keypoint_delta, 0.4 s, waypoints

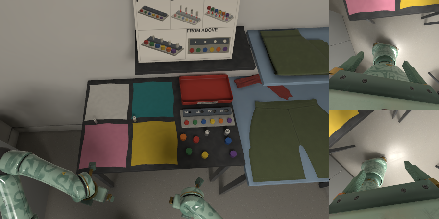R 91 976 68, 0 100 0, 97 0 -26, 110. L -263 954 110, 0 100 0, 97 0 -26, 110. Base. Camera 1197, 0 89 46, 100 0 0

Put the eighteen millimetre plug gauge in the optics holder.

R501501500499499501499499501 L501500501499501499499501499 B515488500
